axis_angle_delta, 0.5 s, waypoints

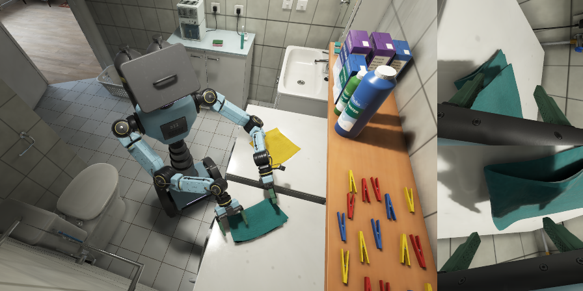R 660 51 910, 78 -2 -62, 3 100 0, 105. L 640 288 936, 84 -13 -53, 42 -47 78, 83. Camera 901 -129 1975, -53 26 -81, 47 88 -3

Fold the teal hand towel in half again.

right position: 0.0 0.0 0.0
left position: 3.7 -0.3 0.0; rotation: 0.80 0.05 -0.60 35.0; gripper: 6.5
